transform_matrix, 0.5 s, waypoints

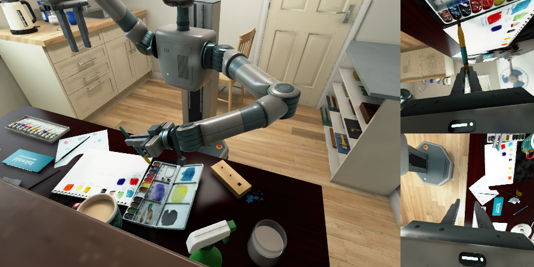R 541 -117 377, 0 0 -100, 100 8 0, 45. L 643 151 122, 7 -91 -40, 100 8 0, 13. Base. Camera 994 623 610, -67 -37 -64, -49 87 1
right matrix: -0.076 0.997 0.003 0.541 0.997 0.076 0.001 -0.117 0.001 0.003 -1.000 0.377; gripper: 0.045
left matrix: -0.033 0.997 0.073 0.643 0.400 0.080 -0.913 0.151 -0.916 -0.001 -0.402 0.122; gripper: 0.013
base: 0.000 0.000 0.000

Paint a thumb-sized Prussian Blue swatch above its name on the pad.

right matrix: -0.081 0.997 0.001 0.541 0.997 0.081 0.000 -0.117 0.000 0.001 -1.000 0.376
left matrix: -0.040 0.997 0.071 0.642 0.397 0.081 -0.914 0.158 -0.917 -0.009 -0.399 0.122; gripper: 0.000
